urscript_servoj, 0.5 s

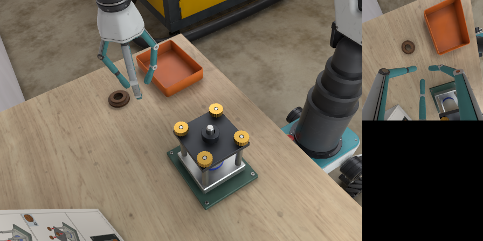R joints 115 32 -103 77 -74 90 92, 621 -112 104, 0 0 -100, -66 75 0, 38, tips 0 -25 199, 22 12 199, -22 12 199. Torso joints 258. Camera 750 373 594, -26 -56 -79, -86 51 -8
servoj([2.0116, 0.5622, -1.7955, 1.3515, -1.2992, 1.5793, 1.6100])
rq_move(199)
set_thumb([0.000, -0.025, 0.199])
set_index([0.022, 0.012, 0.199])
set_middle([-0.022, 0.012, 0.199])
set_torso([0.258])

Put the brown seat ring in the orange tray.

servoj([1.9278, 0.6716, -1.8239, 1.2785, -1.3681, 1.5192, 1.2406])
rq_move(200)
set_index([0.022, 0.013, 0.199])
set_middle([-0.023, 0.012, 0.199])
set_torso([0.257])
